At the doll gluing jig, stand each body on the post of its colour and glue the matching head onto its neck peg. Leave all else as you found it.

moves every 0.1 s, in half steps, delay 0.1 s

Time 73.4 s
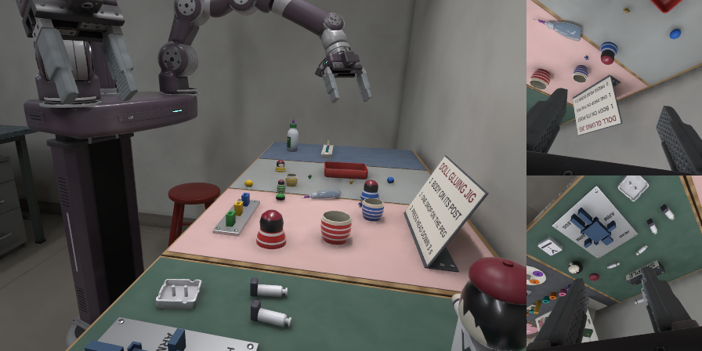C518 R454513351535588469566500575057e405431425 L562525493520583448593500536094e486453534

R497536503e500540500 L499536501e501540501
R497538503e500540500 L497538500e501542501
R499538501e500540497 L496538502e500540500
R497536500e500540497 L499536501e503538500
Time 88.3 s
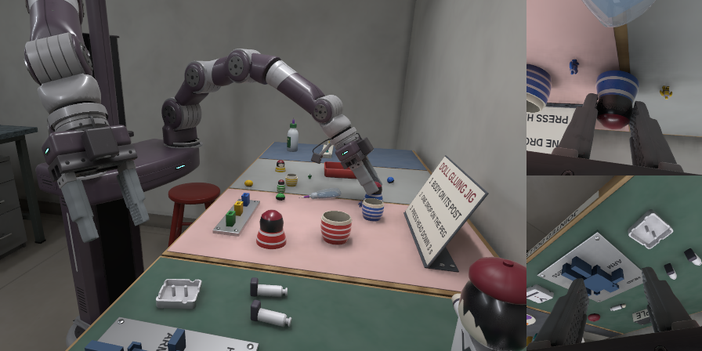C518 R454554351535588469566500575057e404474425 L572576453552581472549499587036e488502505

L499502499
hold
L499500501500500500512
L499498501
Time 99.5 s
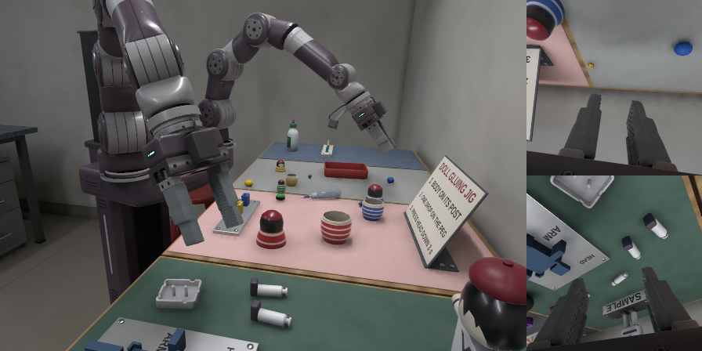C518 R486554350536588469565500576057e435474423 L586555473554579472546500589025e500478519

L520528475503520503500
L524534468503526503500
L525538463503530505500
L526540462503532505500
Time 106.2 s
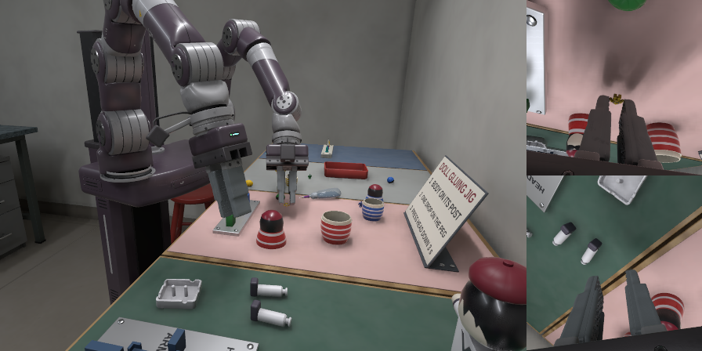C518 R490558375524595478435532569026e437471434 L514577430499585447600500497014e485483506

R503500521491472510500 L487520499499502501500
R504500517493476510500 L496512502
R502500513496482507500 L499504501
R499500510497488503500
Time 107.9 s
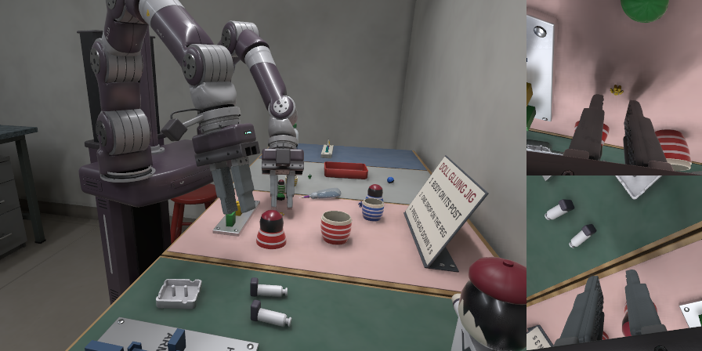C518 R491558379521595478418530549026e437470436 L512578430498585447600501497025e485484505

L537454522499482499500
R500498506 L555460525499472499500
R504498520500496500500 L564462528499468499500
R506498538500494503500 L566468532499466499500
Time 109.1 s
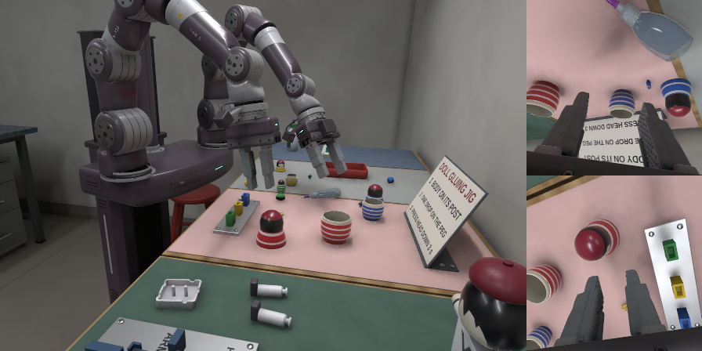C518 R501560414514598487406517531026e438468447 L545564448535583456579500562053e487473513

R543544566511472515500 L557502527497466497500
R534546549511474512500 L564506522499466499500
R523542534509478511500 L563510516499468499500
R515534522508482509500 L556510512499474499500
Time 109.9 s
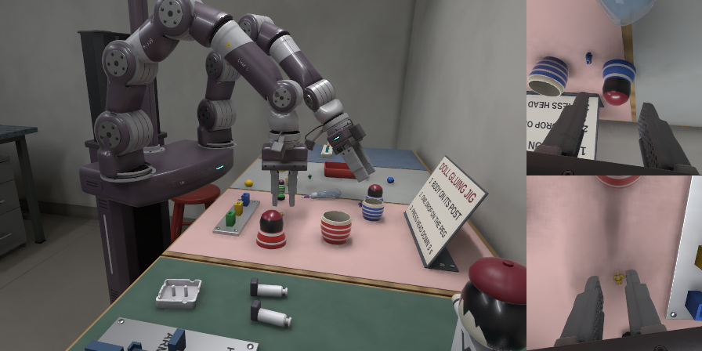C518 R512575429500600499400500502026e458478445 L566567454551581470549501587053e495479510

R499500501
hold
hold
hold
L499500499
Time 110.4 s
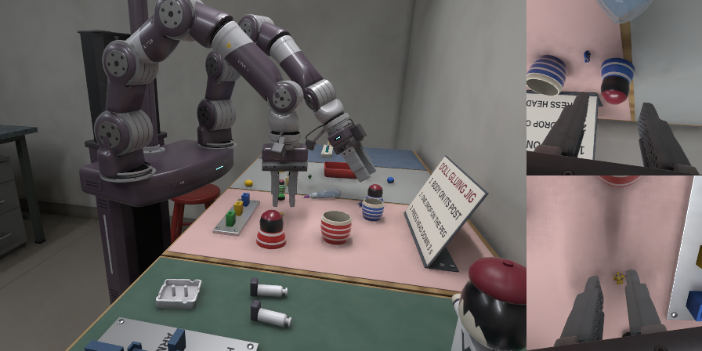C518 R512576429500600500400500502026e458478445 L566567454551581470549501587053e495480510

L497500497
hold
hold
hold
R496498499 L507510498500498500500
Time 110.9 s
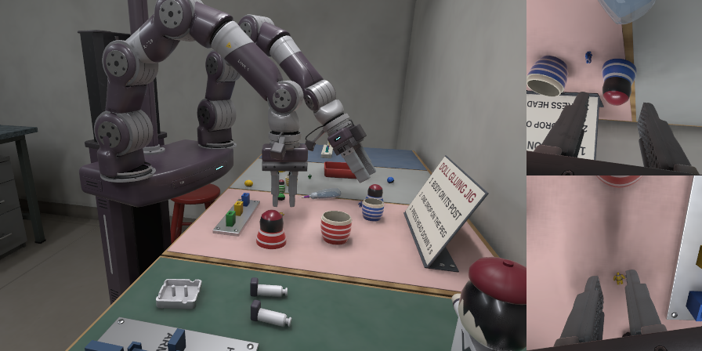C518 R512576429500600500400500502026e458478445 L566567454551581470550501587053e495480509

R493500499500498500500 L514524496501498499500
R491510498 L517528493
R491520498 L515526492
R494524500501500501500 L512522492
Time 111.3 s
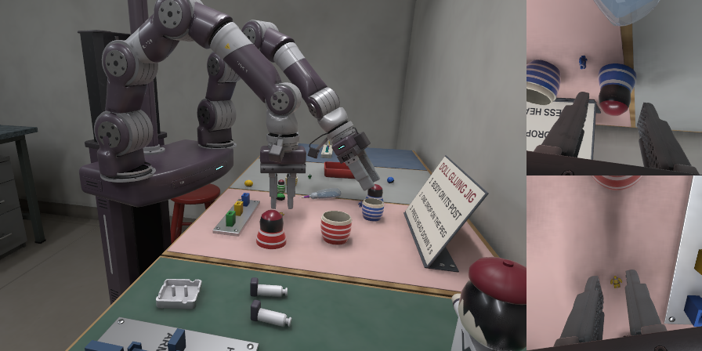C518 R511577429500600500400500502026e458478445 L569573453551581472549500587053e498483507

R497522500 L510516495500500500500
R497516500 L505508497
R499512501 L501504499
R499510501 L500500500
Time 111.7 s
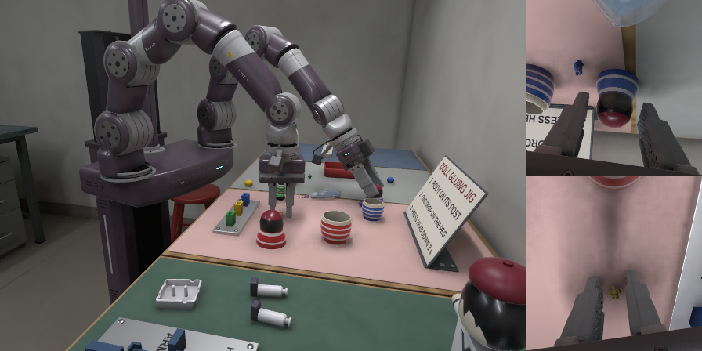C518 R510582429499600500400499502026e460480444 L572576451551581472549500587053e501487505

R499508501
R499506501
hold
hold
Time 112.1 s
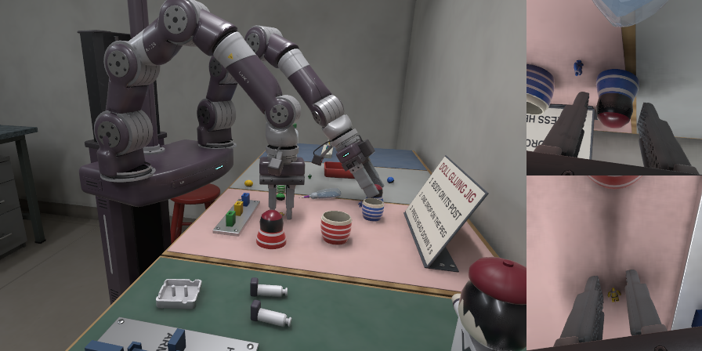C518 R510583429499600500400499502026e460480444 L572576451551581472549500587053e501487505

R499506499500498497500 L499500501500500500497
R499504499500498497497
L500498500500500500497
R501504499500500497497
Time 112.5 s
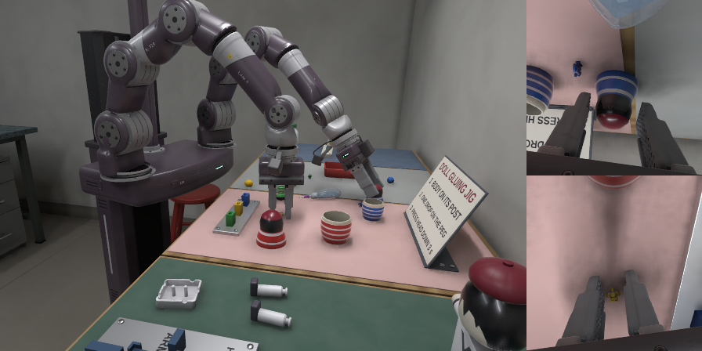C518 R510583429500600500400500501024e460480444 L572576452551581471549500587046e501487505

L499498499500500500497
R504504498499498499497
L499498501500500500497
R503504500500500497497
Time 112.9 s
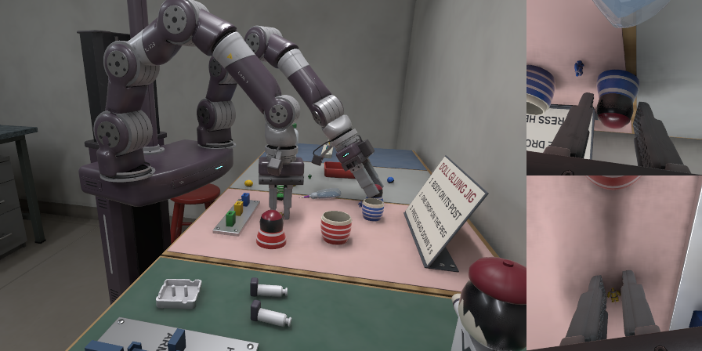C518 R510583429499600500400499500020e460481444 L572576451551581472549500587040e501487505

L500500500500500500497
R504504498500500497497
L500498500500500500497
hold
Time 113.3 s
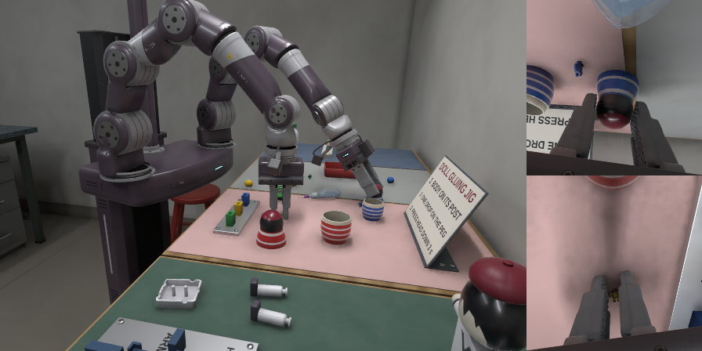C518 R510583429499600500400499501016e460480444 L572576451551581472549500587036e501487505

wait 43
L501500501
hold
hold
hold
R503500500
R504498501
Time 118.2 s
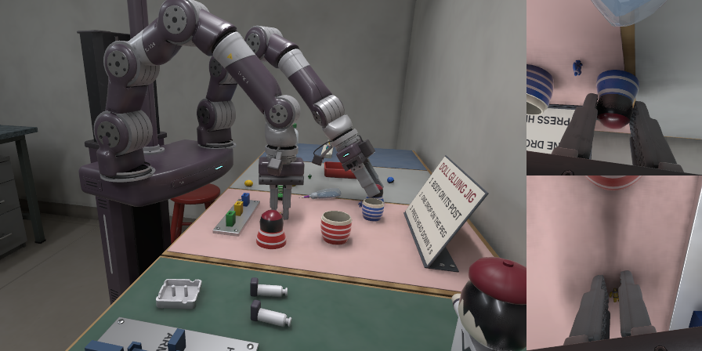C518 R510583429499600500400499501015e460481444 L572576452551581472549500587036e501487505

R501496501500500497497
R499496501500500497496
hold
R499498501500500500500
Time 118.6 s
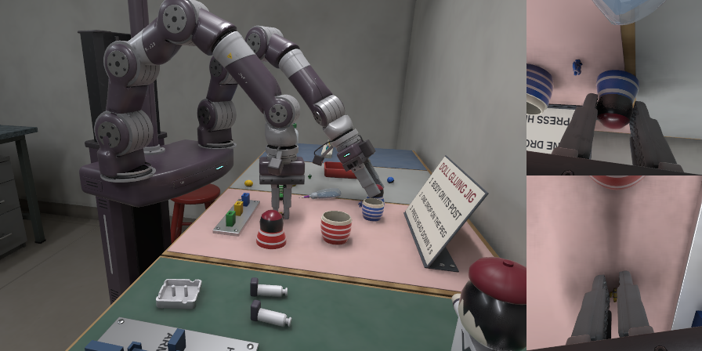C518 R510583429501600500400501501013e460480444 L572576452551581472549500587036e501487505

hold
R499498501500500500496
R497498500500500500508
hold
hold
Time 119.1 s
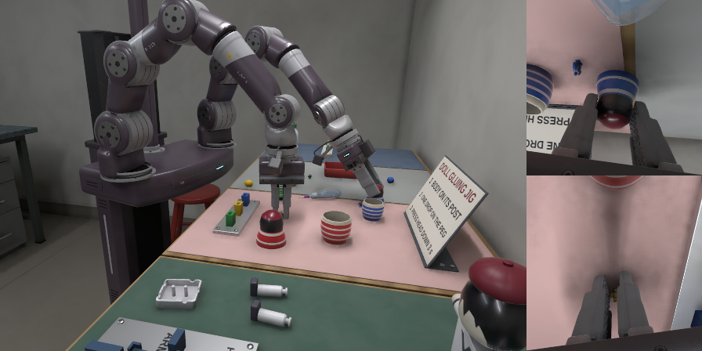C518 R510583429500600500400500501013e460480444 L572576452551581472549500587036e501487505

R499490501 L499496504
R499478501 L496492510
R500468500 L497490519
R501460499499500499500 L497492524
R503452494497500492500 L497496527
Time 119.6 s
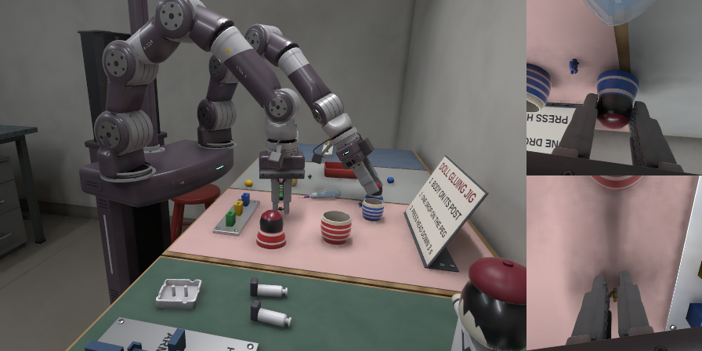C518 R511579428501600500400501501013e458478445 L572575454551581472549500587036e500486506

R505446491493500483500 L497500527
R509442490493500478500 L497502524
R511440488493500475500 L498504517
R511446488493500478500 L498504509
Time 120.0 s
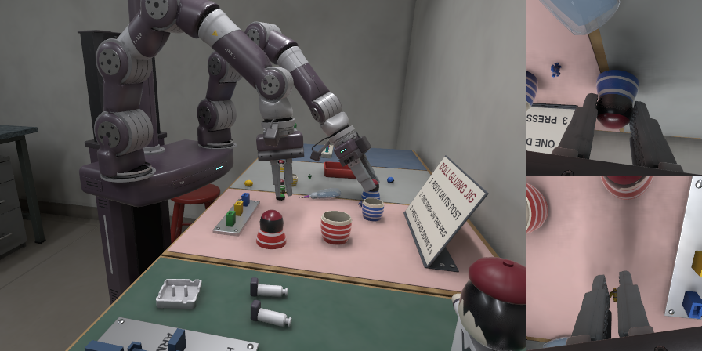C518 R512567427512599496401512500013e450473447 L571575459551581471549500587036e500484509

R507456490492500482500 L499504504
R504466493494500486500
R504476496498500490500 L499500501500500500511
R503486497
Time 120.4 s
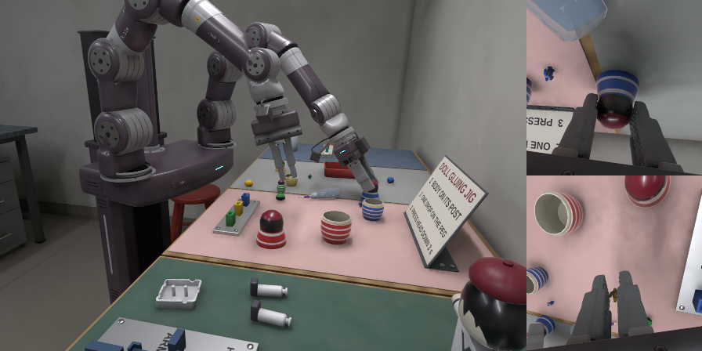C518 R514558424526596491403526499013e442469449 L572576460551581471549500587036e500484510

R500494500499500499500
hold
R500500497499500499500 L496496502
R508500483496498496500 L492488503
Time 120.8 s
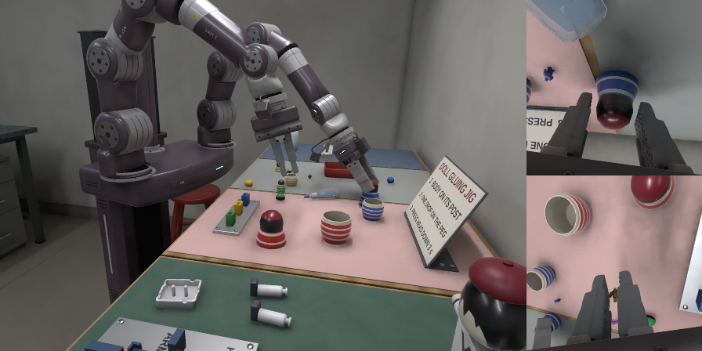C518 R515556424528596491404528499013e440469449 L572576460551581471549500587047e500484510

R517500467490494491500 L486478506
R526500450484492488500 L478464510503500503500
R529498440479490484500 L474454509506502508500
R533498430475488483500 L479464500509508514500
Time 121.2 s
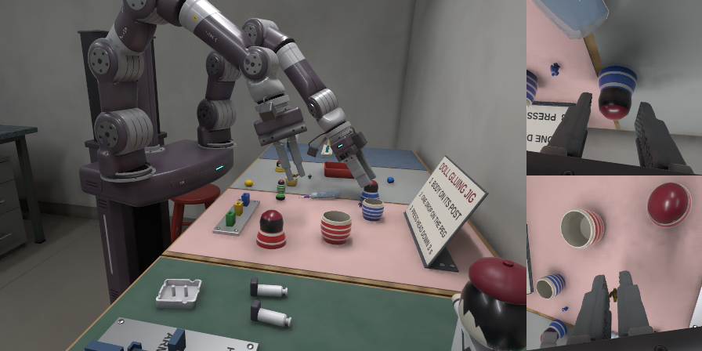C518 R518556417534593485406533493013e442470447 L569572462551582472549500587047e497480512

R533496425472486483500 L484480491512516519497
R534492423471486482500 L488490484512524519500
R531490423471486482500 L490494481509530514500
R527488425469486483500 L492496482506534508497
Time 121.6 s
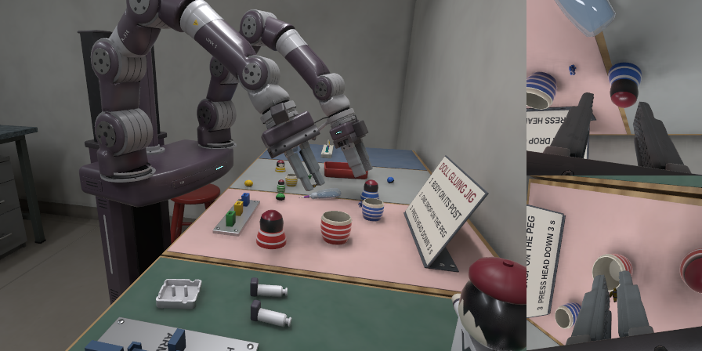C518 R526556401547584473412542477013e445472443 L565567460537589474558499581044e498477511

R523486426468486485500 L493498483502536504500
R520484429468486485500 L496500486500536500497
R517482432468486485500e515504471 L496498486497536497500e508508500
R512482436468484488500 L496498486494536495497
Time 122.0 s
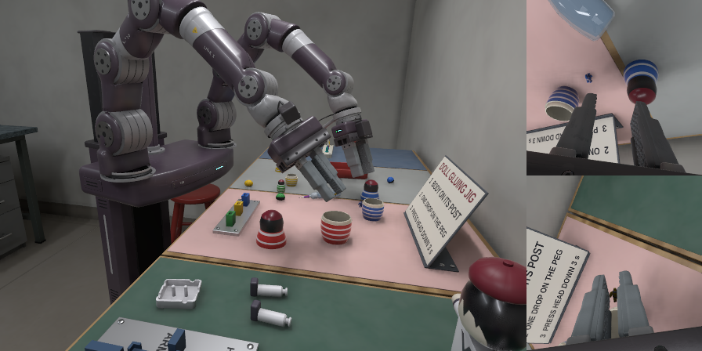C518 R532554385559570461421544458013e448475438 L564566456526591468578500563038e501478511

R511482437468484488500e506504481 L495500488494534495500e514502502
R508482443468484488500 L497502489493534496497e517504502
R505480446468484488500 L497502489490534496500
R503480452468486488500 L494504489490534496497
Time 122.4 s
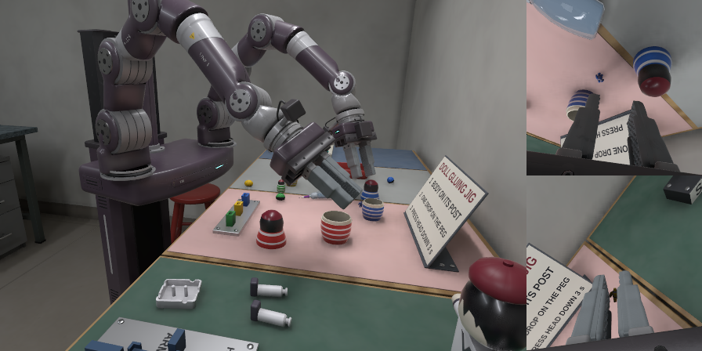C518 R535550371570555455431538439013e450477431 L563567453519589458591500541032e504479511

R500480457468486488500 L495504490490534496500
R498482460470486489500 L494510492490536496497
R498480463470486489500 L494514492490534496500
R494482468468486490500 L494516492490530499500
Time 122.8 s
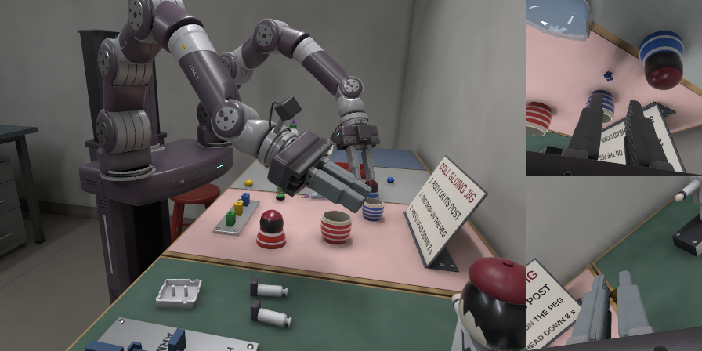C518 R536546361580537452442527424013e451481425 L562568450508585448599500515026e507483512

R490480469468488490500 L494516495493524499500
R487482475473490492500 L496516499494518500500
R488486481477490493500 L496510499497512500500
R491486486480492493500 L497506500497506500500
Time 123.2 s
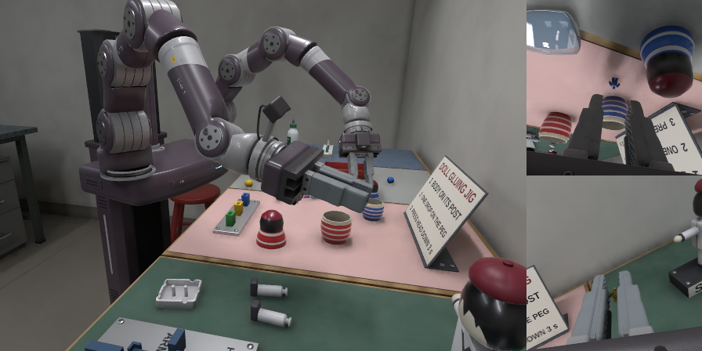C518 R534543354586521454451512414013e450485420 L561572448498582442600500496026e512487511

R489488488483494492500
R488490492484496494500
R491492495488496495500
R496494499
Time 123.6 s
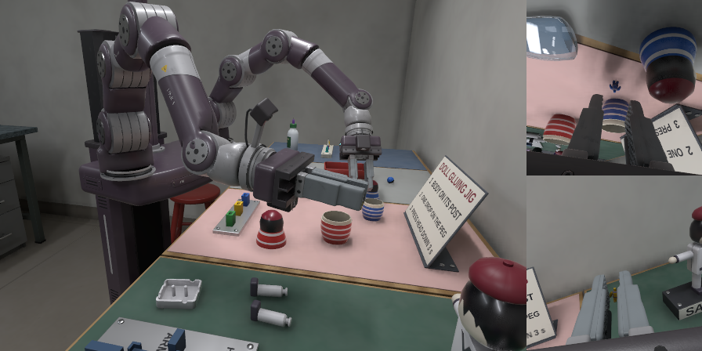C518 R532541351589511456456502410013e449488416 L561573448496581441600500493026e513488511

hold
R499498501499500499500
hold
hold
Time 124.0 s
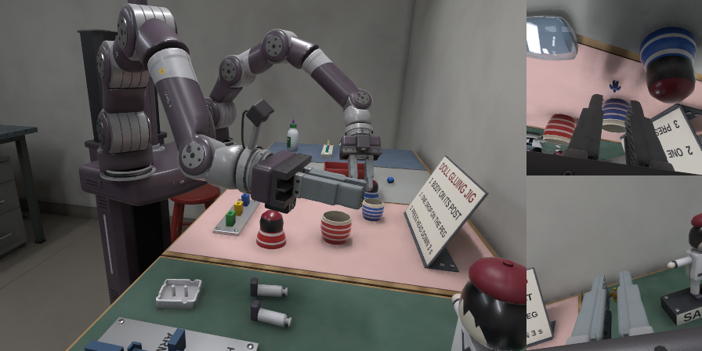C518 R532540351590508457457501410013e449488415 L561573448496581441600500494026e513488511

hold
hold
hold
L497496503
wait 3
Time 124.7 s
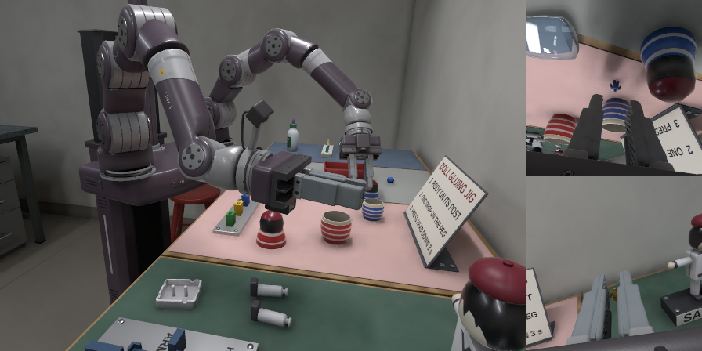C518 R532540351590508457457500410013e449489415 L561573448496581441600500494026e513488511

L498512493500506500497
L498524482500510500500
L496526480500508500500
L496522486
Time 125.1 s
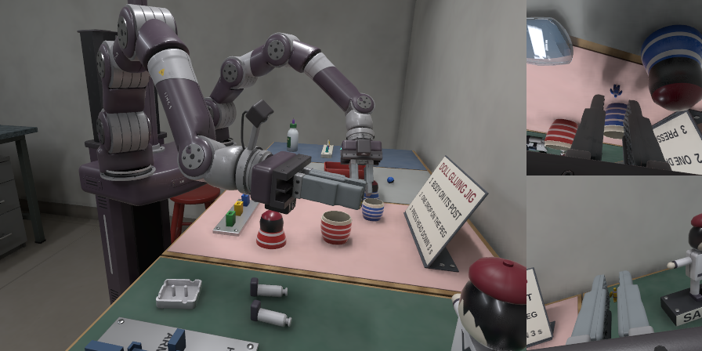C518 R532541351590508457457500410013e449489415 L561577446493581442599500489023e514491510

R497496503 L498516490
L498512493
L498508496
L499504499
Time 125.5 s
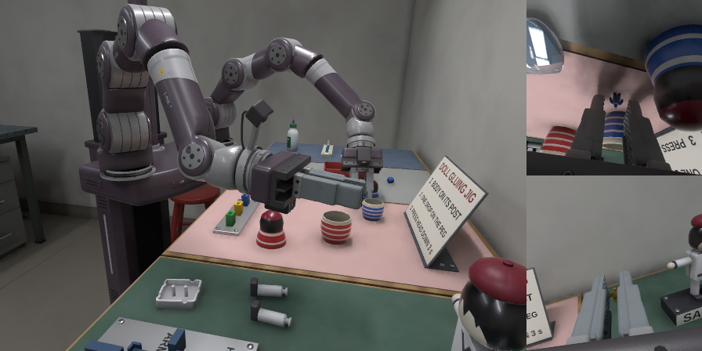C518 R532540351590508457457501410013e449488415 L560581443493581442599500488023e516494507

hold
hold
hold
L499498501500500500497
L499498501500500500496
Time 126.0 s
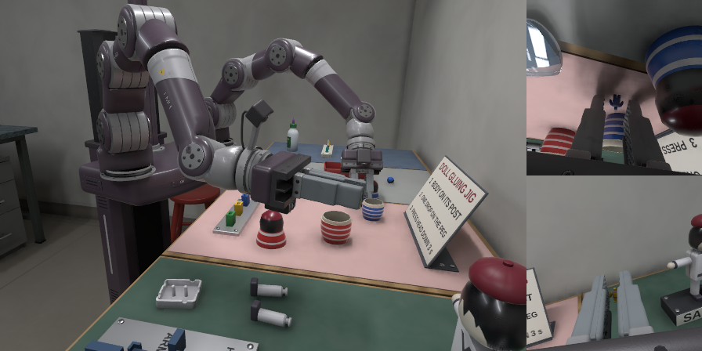C518 R532540351590508457457501410013e449488415 L560581443493581442599500488023e516494507

hold
L499498501500500500497
hold
L499498501500500500497
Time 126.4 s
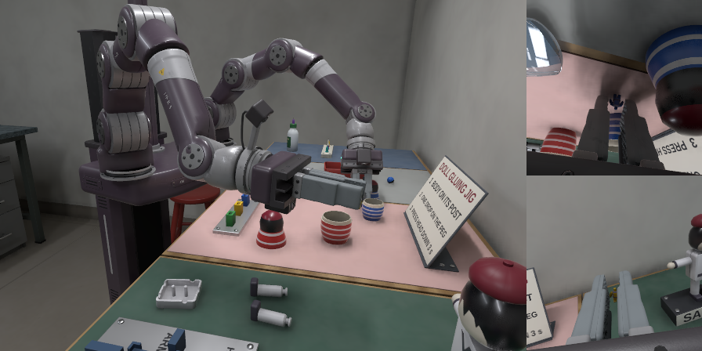C518 R532540351590508457457501410013e449488415 L560581443493581442599500488016e516494507

hold
L499498501500500500497
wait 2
L500492503499498499496
L500478503499498499508
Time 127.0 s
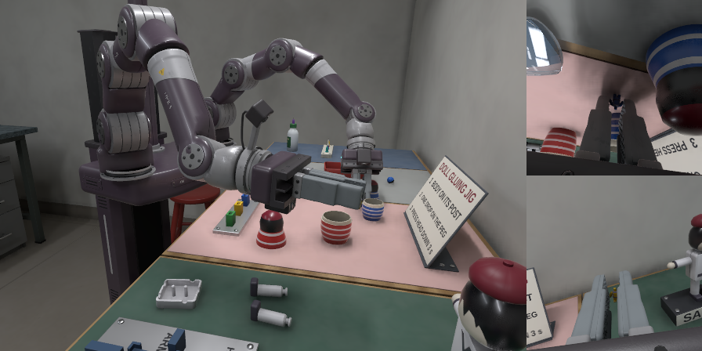C518 R532540351590508457457501410013e449488415 L560581443493581442599500488013e516494507

Re504494496 L500464506500492500500e497496503
L505456510500484500500
L508452512500478500500
L511452515500470500500
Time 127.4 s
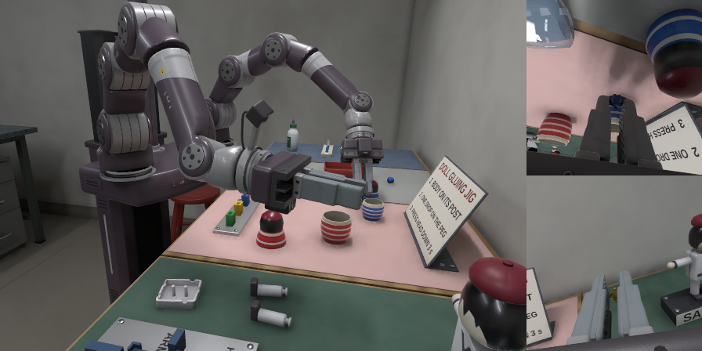C518 R532540351590508457457500410013e449488415 L562573444499581441600500497013e513491509

L514458518500466500500
L512462519500464500500
L514468520500462500500
L514474520500462500500
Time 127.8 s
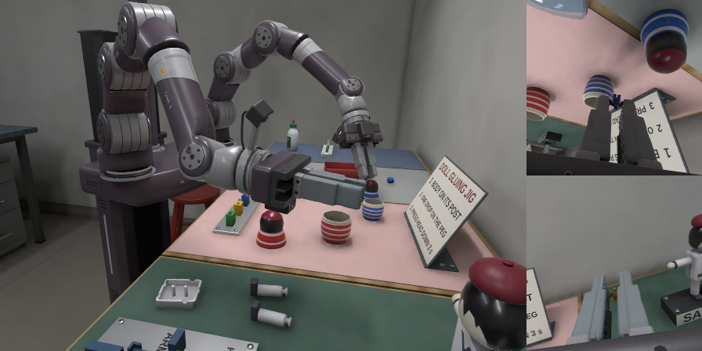C518 R532540351590508457457501410013e449488415 L565564448516581444596500527013e505482513

L514480520500464500500
L511484521500464500500
L513488522500462500500
L513490522500462500500
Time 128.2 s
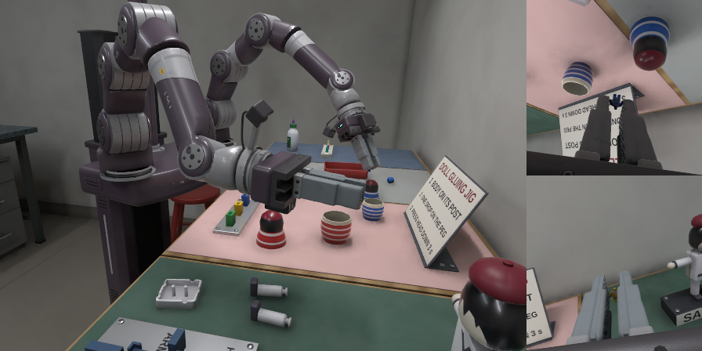C518 R532540351590508457457501410013e449488415 L568561452530581449586500550013e501478514

L511492521500464500500
L511492523500462500500
L510494525500462500500
L508496524499462501500
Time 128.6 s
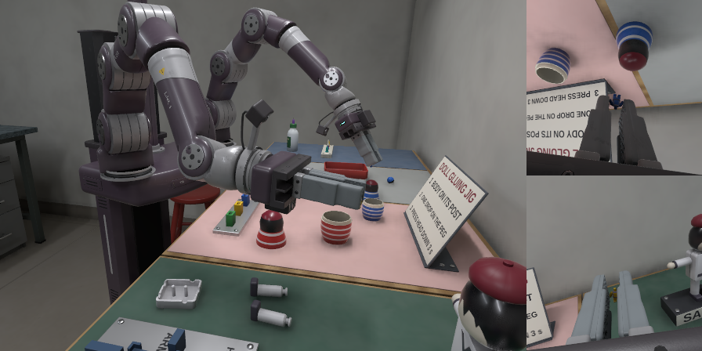C518 R532540351590508457457501410013e449488415 L571559457543581460569500573013e498475514

L511498523499462501500
L510498525500462500500
L510496525500462500500
L510494525500462500500
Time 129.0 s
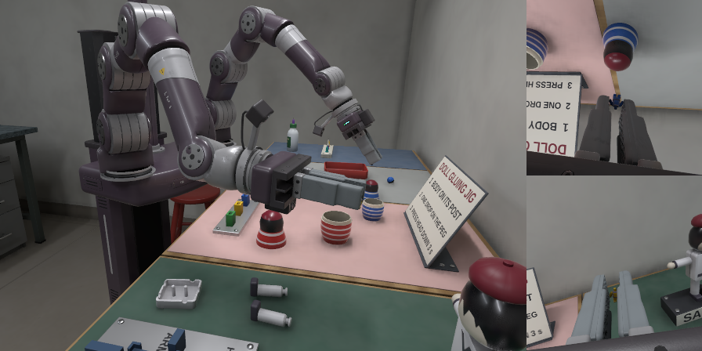C518 R532540351590508457457501410013e449488415 L573559461552581473546500589013e497474513

L509496526500460500500
L507496525500460500500
L507498525500462500500
L507498525500462500500
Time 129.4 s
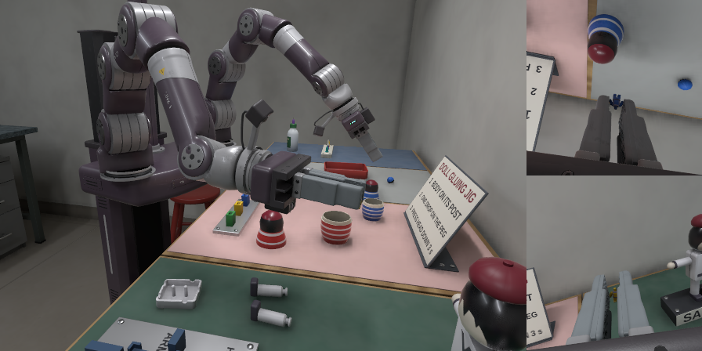C518 R532540351590508457457501410013e449488415 L575558467558581490518500598013e496475512

L506498527500462500500
L504496525499462499500
L504496522499466499500
L504498520500470500500
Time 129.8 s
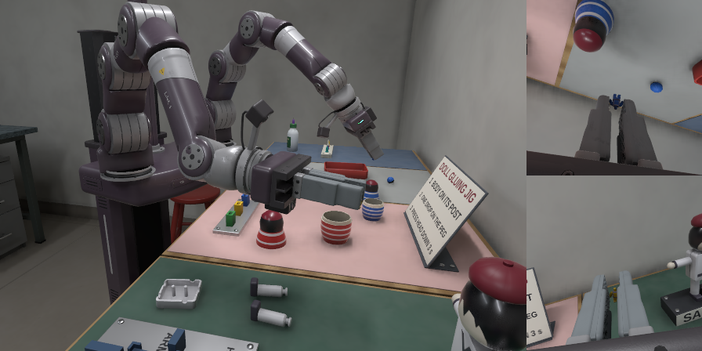C518 R532540351590508457457501410013e449488415 L576558472559581506489500599013e497477509

L502498515500476500500
L502498513500484500500
L499498510500490500500
hold
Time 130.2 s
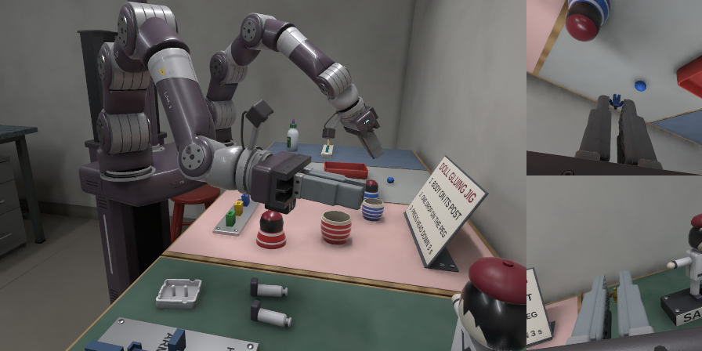C518 R532540351590508457457501410013e449488415 L577558475557581516473500596013e498479507

hold
hold
B497500497
B489499488
B477498476
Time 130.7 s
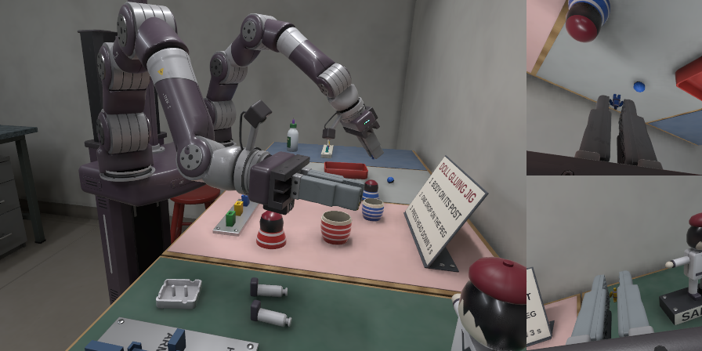C518 R530541350590508456456500410013e449488415 L577558474557581516473500596013e498479507

R492492503500500500500 B465498464
B455498454
B448498445
R500498503 B442498439
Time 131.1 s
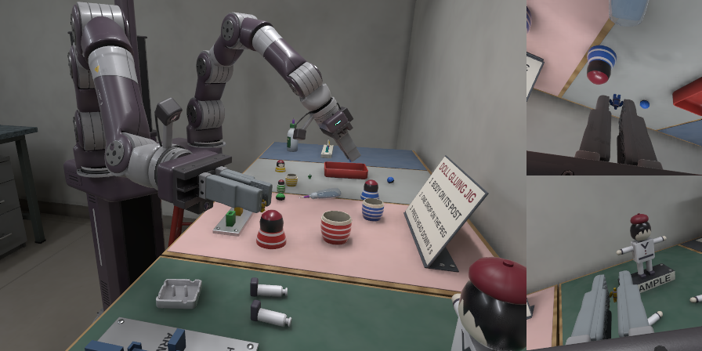C518 R495540346584508446446501416013e426487420 L556557464559581509485500599013e484479506

B438498435
B437498434
B438498434
B441498438
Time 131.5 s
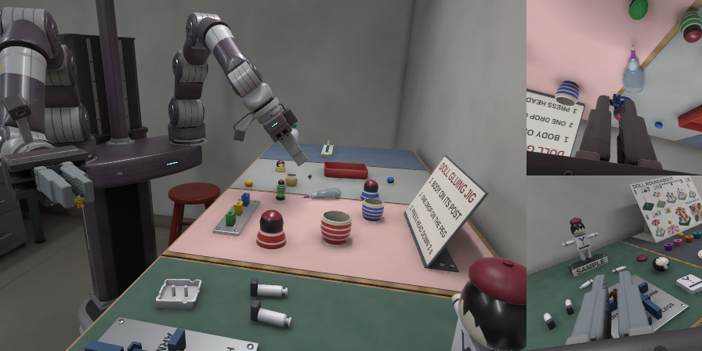C518 R438540349571508430430501428013e386487434 L521557452559581497505500600013e460479508

B447498445
B455498453
B465498463
B476499474
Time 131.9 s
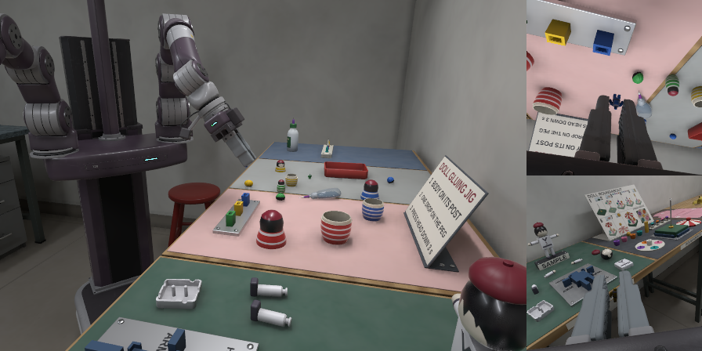C518 R393540360559508420419501441013e353488453 L492557448558580488521500598013e439479513

B488499487
hold
hold
hold
